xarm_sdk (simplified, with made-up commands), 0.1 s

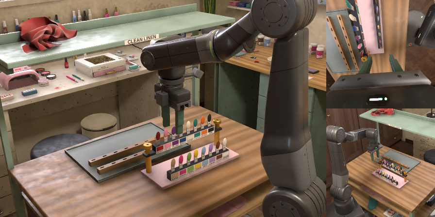R 435 155 192, 1 0 -100, -96 -28 -1, 50. Base. Camera -573 523 706, 87 -29 -39, -33 -94 -3
arm.set_servo_cartesian([435.3, 154.7, 192.1, -179.5, -0.1, -73.9])
arm.set_gripper_position(388)
base.move(0.0, 0.0, 0.0)

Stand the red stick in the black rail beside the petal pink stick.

arm.set_servo_cartesian([424.6, 151.7, 195.8, -179.8, -0.1, -73.9])
base.move(-0.1, 0.0, 0.0)
